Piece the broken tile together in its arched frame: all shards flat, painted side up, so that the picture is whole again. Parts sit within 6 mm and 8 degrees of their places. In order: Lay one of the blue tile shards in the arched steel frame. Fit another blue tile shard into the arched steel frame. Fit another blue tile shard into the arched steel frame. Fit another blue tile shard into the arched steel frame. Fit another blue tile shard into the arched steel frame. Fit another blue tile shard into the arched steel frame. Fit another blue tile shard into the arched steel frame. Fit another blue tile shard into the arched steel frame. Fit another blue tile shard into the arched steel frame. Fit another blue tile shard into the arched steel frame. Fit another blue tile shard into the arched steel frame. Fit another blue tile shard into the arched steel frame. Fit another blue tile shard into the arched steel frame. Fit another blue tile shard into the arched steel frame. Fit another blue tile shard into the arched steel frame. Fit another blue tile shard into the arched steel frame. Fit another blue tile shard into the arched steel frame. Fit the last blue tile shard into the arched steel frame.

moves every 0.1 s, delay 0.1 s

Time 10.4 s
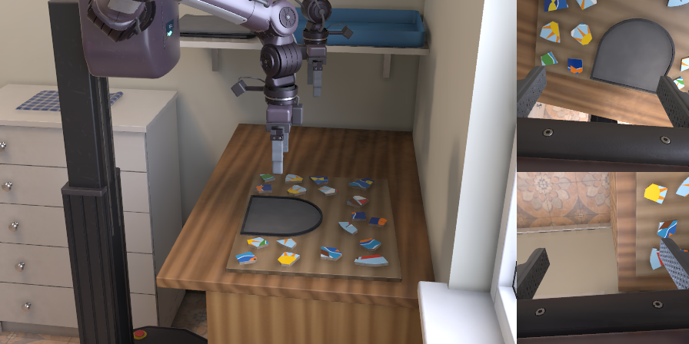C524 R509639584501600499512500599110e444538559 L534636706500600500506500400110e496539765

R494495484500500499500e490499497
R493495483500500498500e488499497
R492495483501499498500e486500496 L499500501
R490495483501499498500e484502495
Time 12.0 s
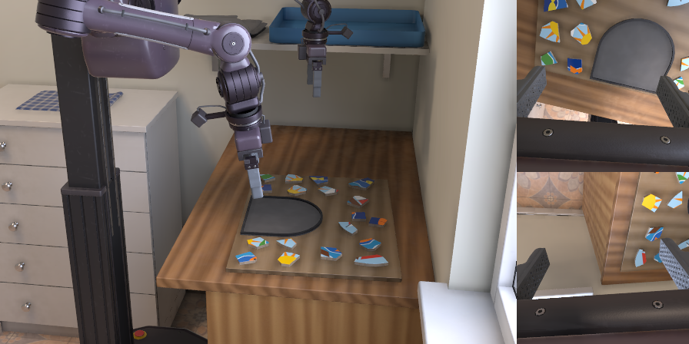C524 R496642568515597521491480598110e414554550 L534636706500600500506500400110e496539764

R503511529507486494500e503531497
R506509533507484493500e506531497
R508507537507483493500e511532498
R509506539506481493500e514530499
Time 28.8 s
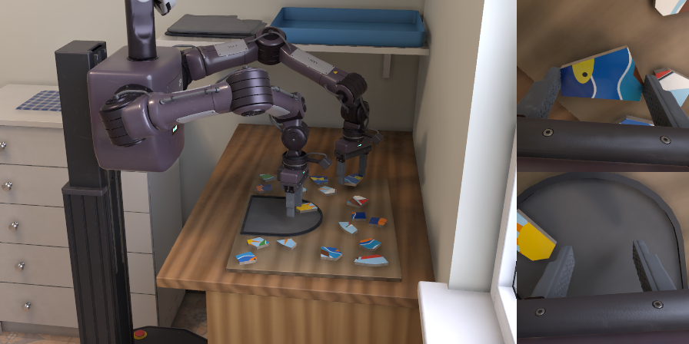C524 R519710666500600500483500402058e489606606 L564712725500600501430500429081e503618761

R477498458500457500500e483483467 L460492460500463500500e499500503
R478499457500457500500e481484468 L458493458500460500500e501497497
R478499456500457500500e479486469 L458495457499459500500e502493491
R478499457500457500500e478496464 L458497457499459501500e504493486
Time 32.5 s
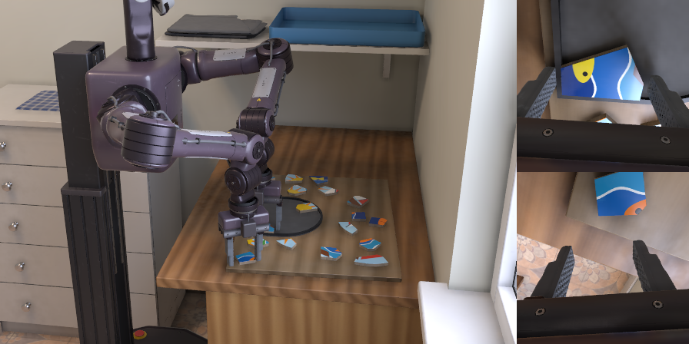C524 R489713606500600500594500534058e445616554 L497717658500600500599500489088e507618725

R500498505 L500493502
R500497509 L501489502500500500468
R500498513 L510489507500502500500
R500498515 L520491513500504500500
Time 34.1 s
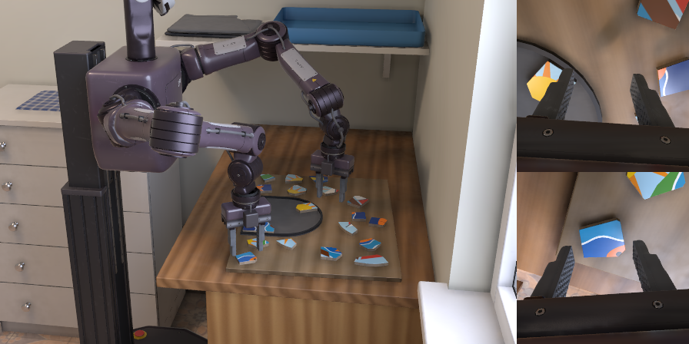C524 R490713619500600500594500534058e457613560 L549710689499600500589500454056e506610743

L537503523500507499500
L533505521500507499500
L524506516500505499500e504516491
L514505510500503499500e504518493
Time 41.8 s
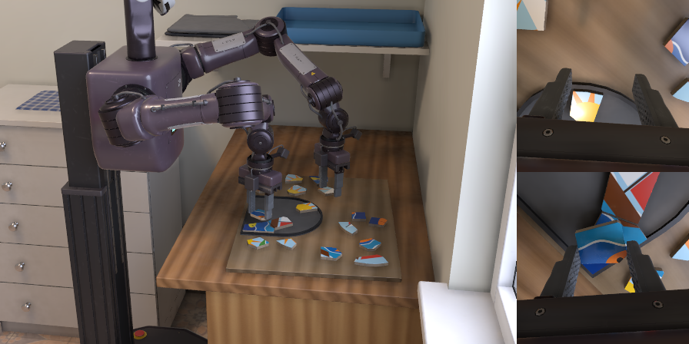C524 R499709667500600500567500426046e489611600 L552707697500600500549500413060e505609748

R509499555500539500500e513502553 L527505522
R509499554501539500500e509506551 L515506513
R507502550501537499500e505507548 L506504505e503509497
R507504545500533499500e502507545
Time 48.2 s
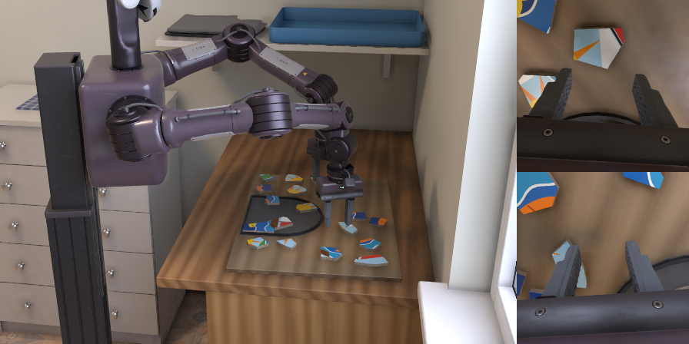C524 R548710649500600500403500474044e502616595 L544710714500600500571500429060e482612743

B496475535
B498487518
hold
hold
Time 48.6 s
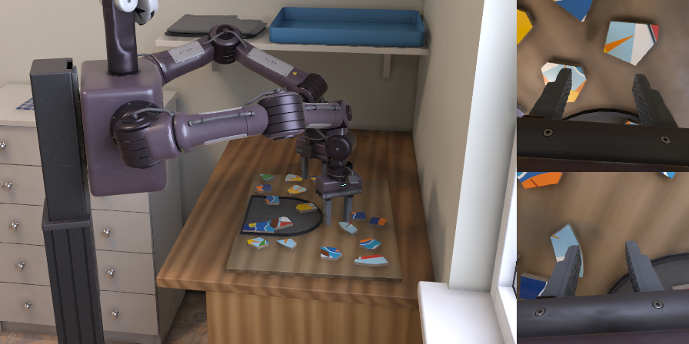C524 R548710652500600500406500465044e508617595 L538710717500600500577500436060e471612739

hold
hold
hold
hold
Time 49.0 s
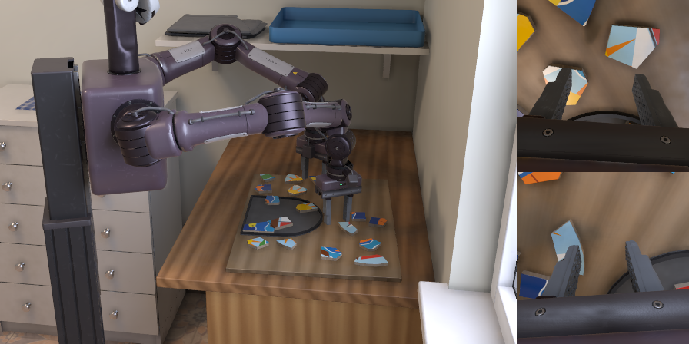C524 R548710653500600500406500465044e508616595 L538710718500600500577500436060e471612740

hold
hold
R501500501 L501500500500503500504
R510501509 L513502503500520500500e510509486
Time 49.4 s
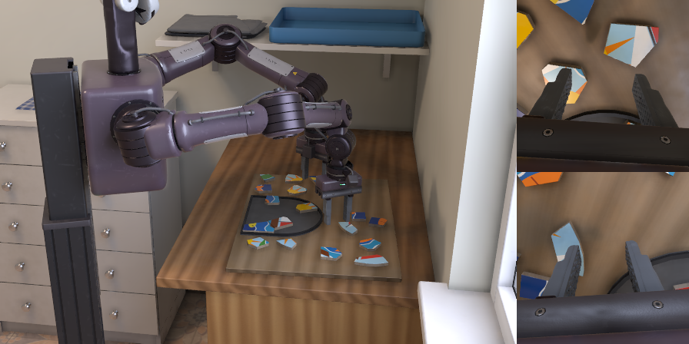C524 R548710653500600500406500466044e508616594 L538710717500600500576500435060e471612740

R519503517 L526504506500537500500e517518475
R519506517 L525507506500535500500e517519473
R512507512 L516508504500524500500e512516479
R505503505500501499500 L506503502500512500500
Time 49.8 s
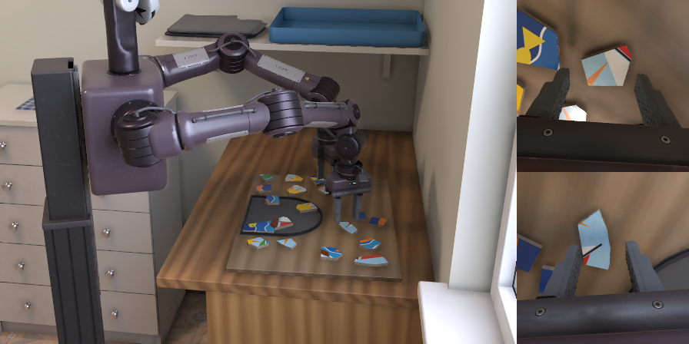C524 R556713660499600500406499466044e507620607 L549713720500600500537500407064e477618730

L500499500500504499500
hold
hold
hold
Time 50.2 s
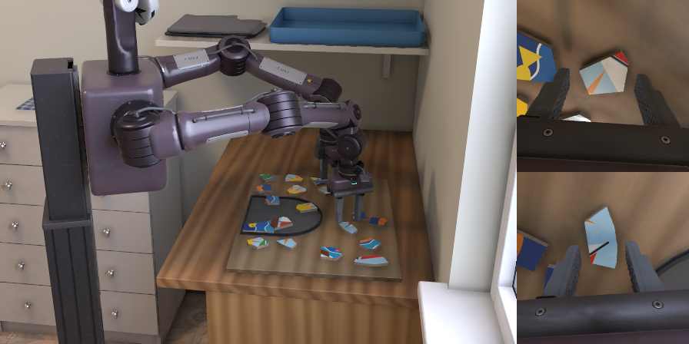C524 R557713660500600500406500466044e507621608 L549713720501600500534500406064e477618730

hold
R498500499 L498500499
R498500498 L497500499
hold
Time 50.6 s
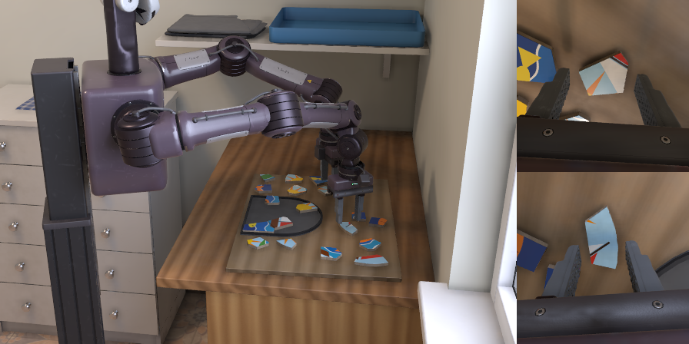C524 R557713660500600500406500466044e507621608 L549713720500600500534500406064e477618730

hold
hold
R499505499500499500500
R498510498
R498510498
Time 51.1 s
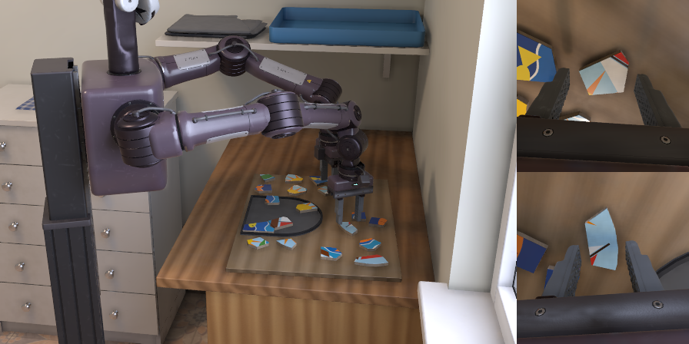C524 R557715660500600500406500465044e507622608 L549713720500600500534500406064e477618730

R499507499
R499504499 L498499500
R498502499500499500475
hold
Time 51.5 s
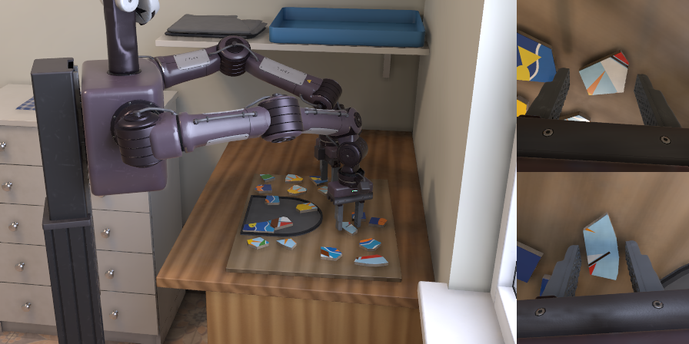C524 R557718660500600500406500465044e507623608 L549713720500600500534500406064e477618730

hold
hold
hold
hold
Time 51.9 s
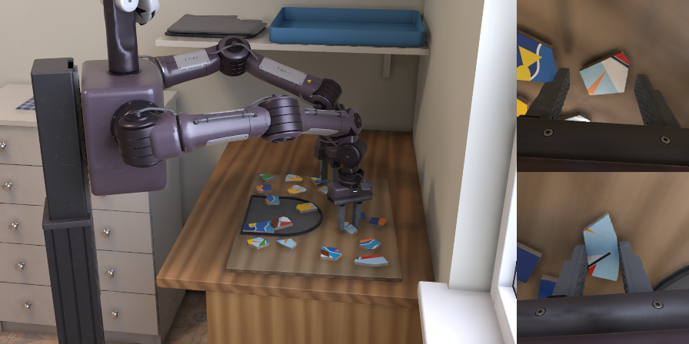C524 R557718660500600500406500465031e507624608 L549713720500600500534500406064e477618731

R499498499
R499491499
R497484499500499500500
R493485500500490500500
R490490501500479500500
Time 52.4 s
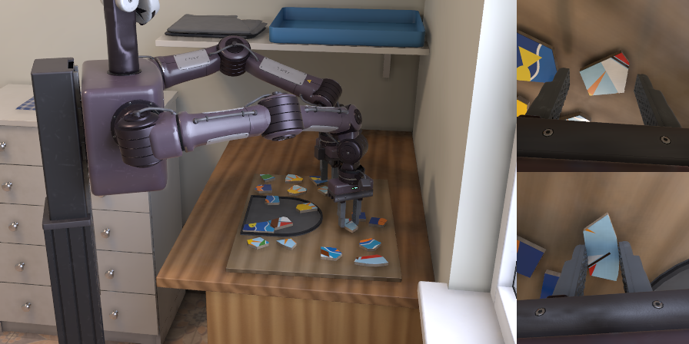C524 R557715660500600500407500464031e507622608 L549713720500600500534500406064e477618731

R486493501500469500500
R483494502501462500500
R481495502500459500500e497484499
R481496503500459500500
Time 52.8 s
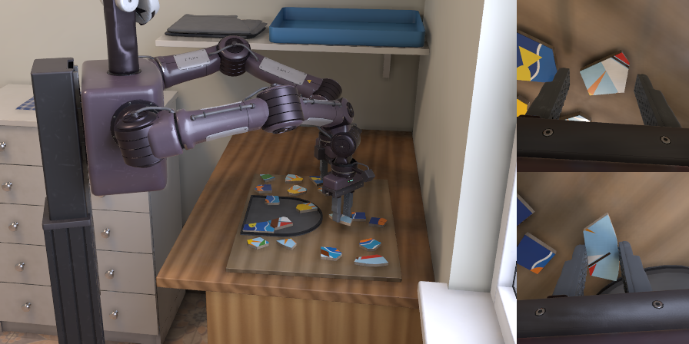C524 R550711661500600500437500422031e507614604 L549713720500600500534500406064e477618731

R481497503500459500500
R482499502500459500500
R482499503500459500500
R482500503500459500500e498494502
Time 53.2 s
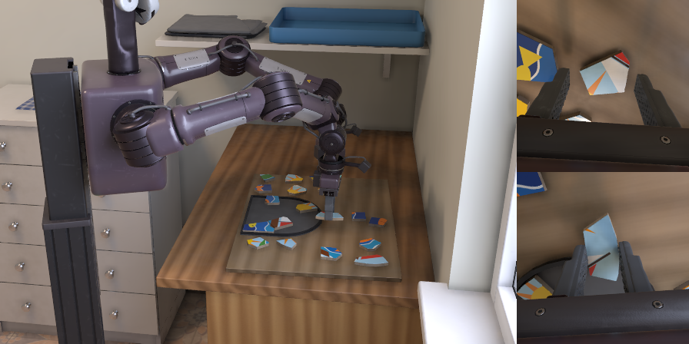C524 R543710662500600500488500401031e506609604 L549713720500600500534500406064e477618730

R482499503500459500500e498495502
R482499503500460501500e497494503
R483501503500462501500e499499502
R485503502500465500500e500501502
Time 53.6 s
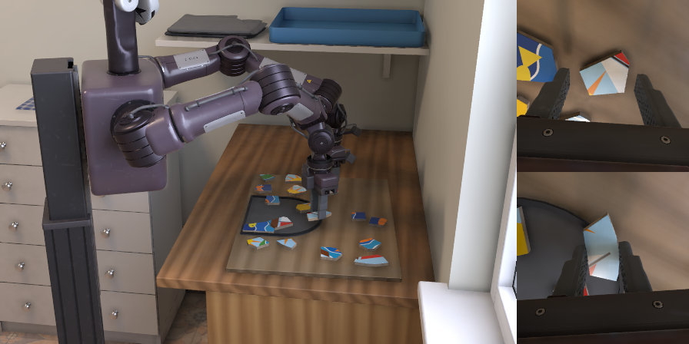C524 R535711664500600500555500417031e504605604 L549713720500600500534500406064e477618730

R488504501500475500500
R493503501500485500500
R497501500501493500500
R498500499501498500500
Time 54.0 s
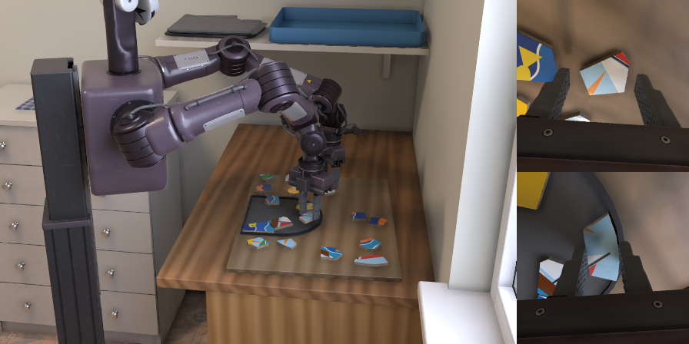C524 R531712665500600500580500440031e504605605 L549713720500600500534500406064e477618730

hold
hold
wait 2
R499498500
hold
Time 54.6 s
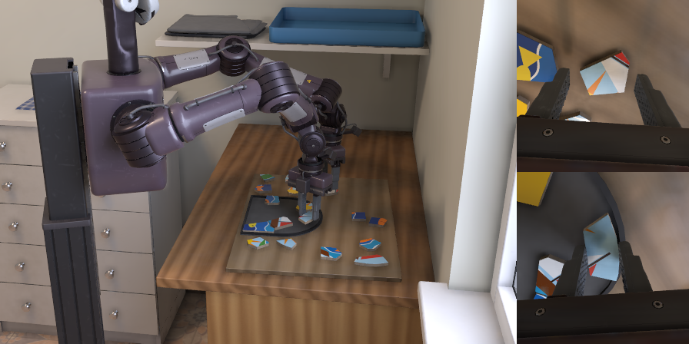C524 R531712665500600500580500440031e504604604 L549713720500600500534500406064e477618730

hold
hold
R500503500 L498504499
R500507500500499499500 L498509498
R500509499 L499509498
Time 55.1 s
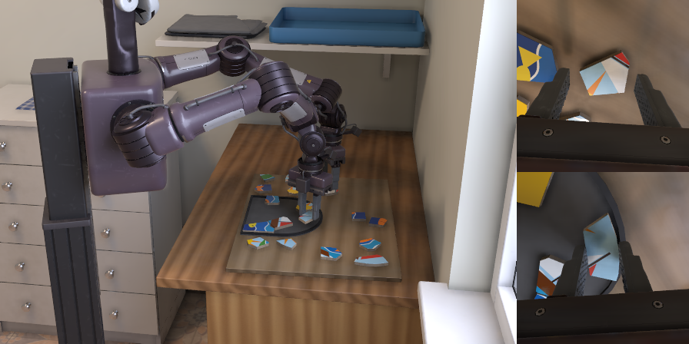C524 R531713665500600500580500440031e504605605 L549715720500600500534500406064e477619730

R500508499500500500500e503510503 L499507499
R500505499e504512501 L499504500e503512494
R500503499500500500510e503511500 L498502500500500500475e503512495
R500502498500500500507
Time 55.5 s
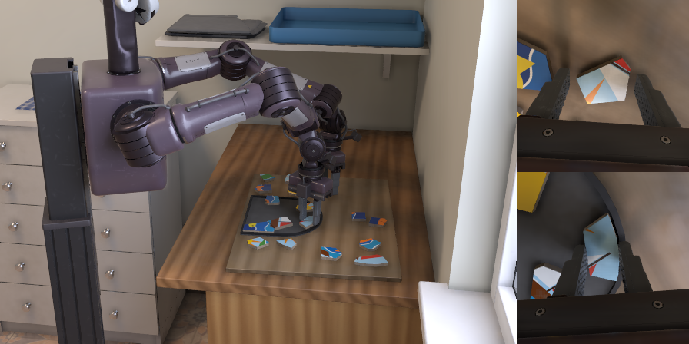C524 R531717665500600500580500441031e505609605 L549718720500600500534500406064e478623730

R499500499
hold
hold
hold
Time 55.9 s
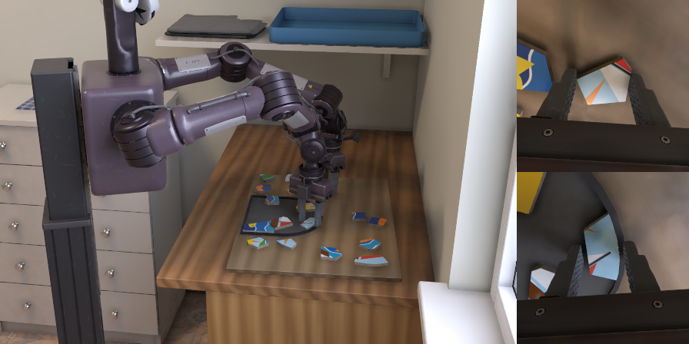C524 R532717665500600500580500441040e505609605 L549718720500600500534499406051e478623730

R499498499 L498498499
R499493499 L498490499
R500488497500499500540 L498483500
R507487488500493500540 L498487500
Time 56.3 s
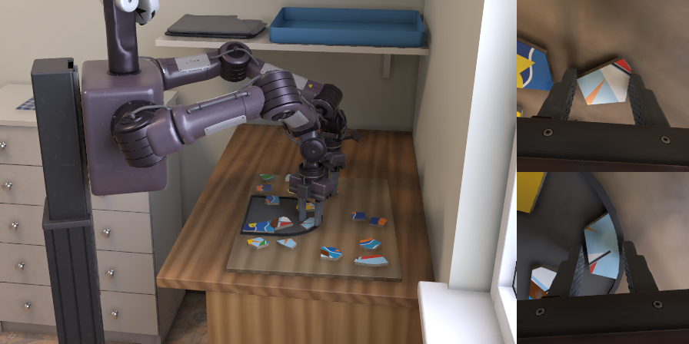C524 R532716665500600500580500441038e505609604 L549716720500600500534500406050e478622731

R516489476500487500540e501496485 L497495497500501501500
R524491464500481500540e503503474 L493495487501510501500
R530492456500476500535e503505471 L487491474501521500500
R531495453500474500500e502508472 L481489463500532500500
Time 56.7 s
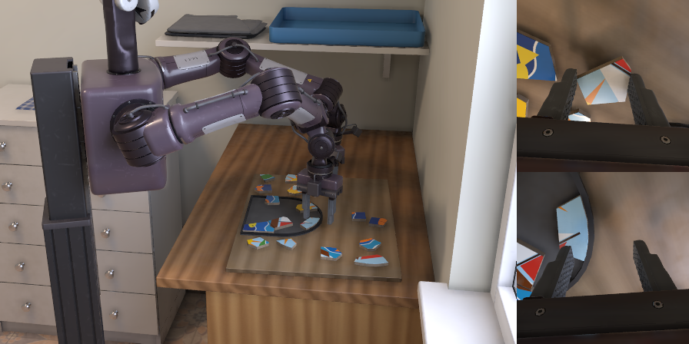C524 R538711656500600500590500457066e505607597 L548713718500600500528500404050e477619730

R530497454500473500500e502512474 L477490456500538500500
R530499455500473500500e502514478 L475495453500541500500
R531499455500474499500e501511483 L476497453499542500500
R529502457500475499500e501511489 L476499453499541500500
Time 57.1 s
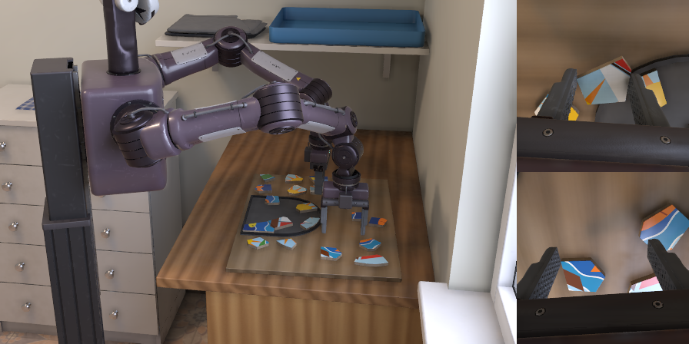C524 R553710635500600500600500496087e506610584 L539709699500600501473501404050e476611730

R526504462500478500500e502512495 L476500453500540500500
R518505473500484500500e503513499 L478501456500539500500
R510506483499490499500 L480503461500535501500
R503504493499495499500 L485506473499525500500
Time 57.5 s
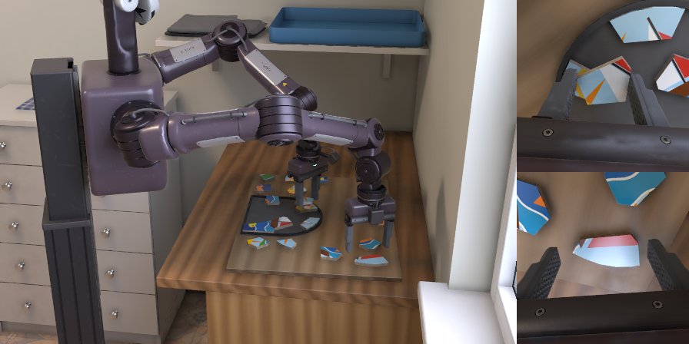C524 R565712618500600500596500529087e506615578 L528710676500600500418500443050e477605719

R500500499 L490507484499515500500
L494504494500507500500
hold
hold
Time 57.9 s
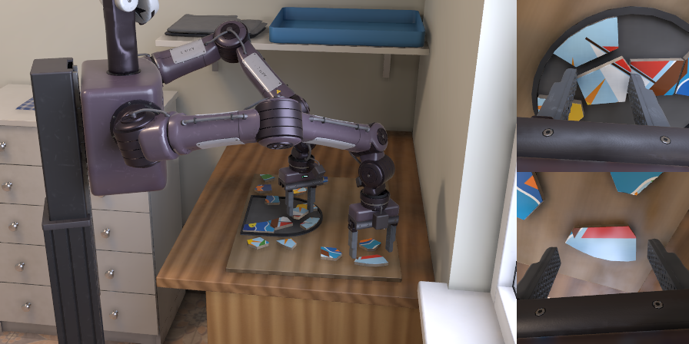C524 R566713617500600500595500532087e506615578 L525712670500600500408500461050e478605717

hold
hold
R498499501
R498499502 L500498502
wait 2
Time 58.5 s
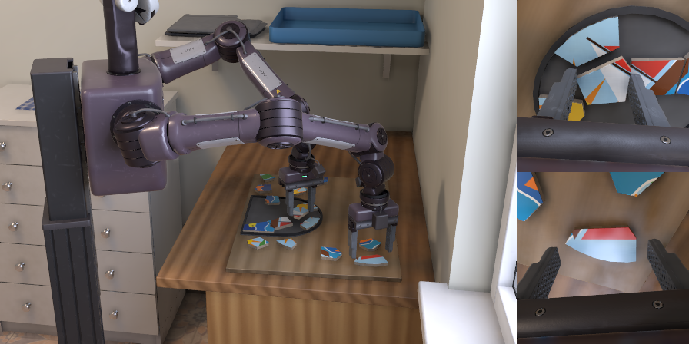C524 R565713617500600500595500531087e506615578 L525712670500600500408500461050e478605717

hold
R497505501500499500500 L498504500
R496510502 L497509500499501500500
R496510502 L498509500
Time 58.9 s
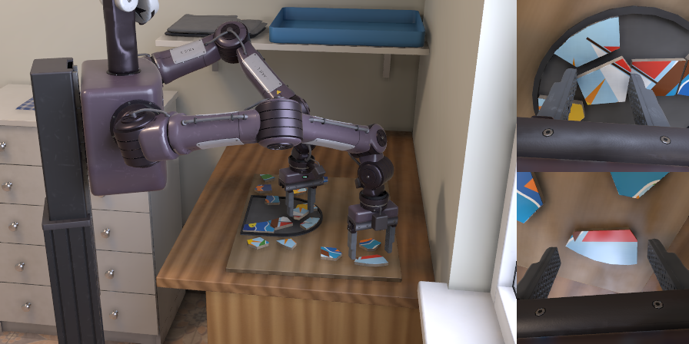C524 R565715617500600500595500532087e507616579 L525714670500600500408500462050e478606717

R498506501 L499506501
R499503500 L498503500
R499502500 L498501500
hold
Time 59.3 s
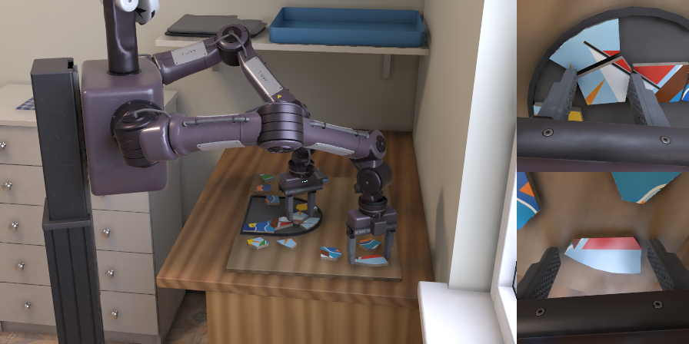C524 R565718618500600500595500532087e507618579 L525716670500600500408500462050e479607717

hold
R498499501500500500477 L499499501500500500510
L499499501500500500507
hold
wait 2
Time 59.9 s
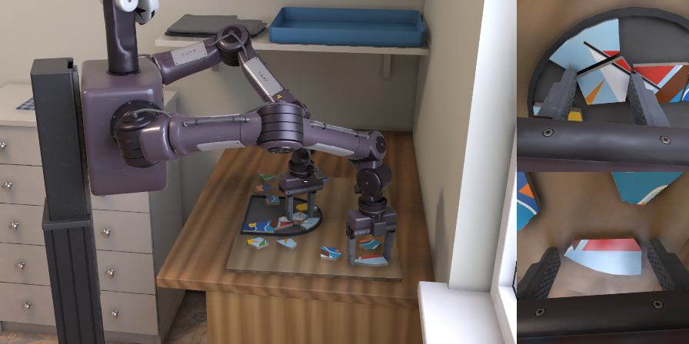C524 R565718618500600500595500532085e507618579 L525716670500600500408500462057e479607717

hold
R499497500
R499490500 L499494500
R499484500 L498488502500499500510
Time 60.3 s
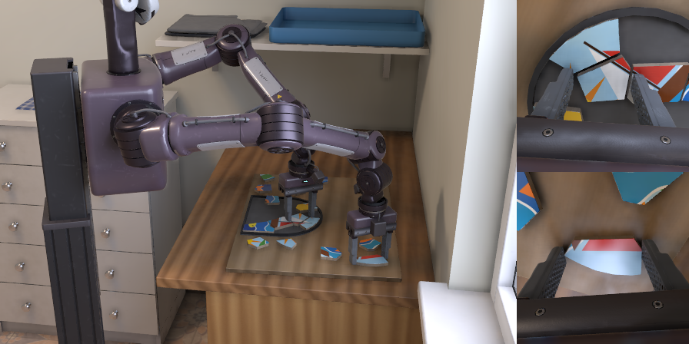C524 R565718618500600500595500532075e507618579 L525716670500600500408500462057e479607717

R498487500 L498488513500497500500
R496493502 L498490525500495500500
R488495509500498500500 L498492537500492500500
R479492517500497500500 L498495545500490500500
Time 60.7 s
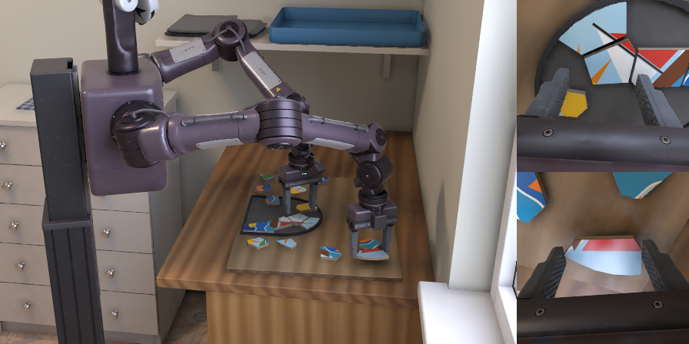C524 R564713618500600500595500533075e506615577 L525711677500600500410500457067e475604725

R470490524500496500500 L498497548500489500500
R463490529500495500500 L497498547500489500500e488508533
R461493531500494500500 L497499547500489500500e488510531
R461496531500495501500 L498500547500489500500e487511529
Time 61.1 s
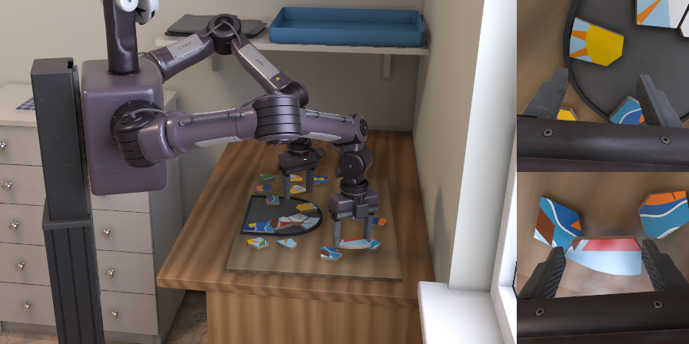C524 R552710627500600500592500538075e505612576 L524710695500600500417500444067e471604736

R461499531500495501500 L499502544500489500500e488514526
R462500531500494500500 L498504539500491500500
R461500531500494500500 L498506529501494500500
R461499530500495500500 L498506517501496500500
